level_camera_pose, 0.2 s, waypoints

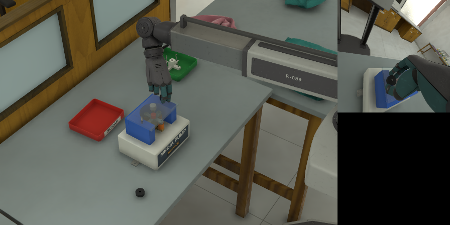R -37 1158 1356, 0 100 0, 26 0 -97, 26, tips 18 27 122, 25 67 123, 6 68 123, -8 29 65, -17 31 56. Base. Camera 1337, -1 67 74, 100 2 0
R491790589500600500526500403026t500500500i500500500m500500500r500500500l500500500 B500500500

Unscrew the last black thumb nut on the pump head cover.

R490790589500600500495500400037t498495500i499507500m500506500r499502509l500501512 B500501500
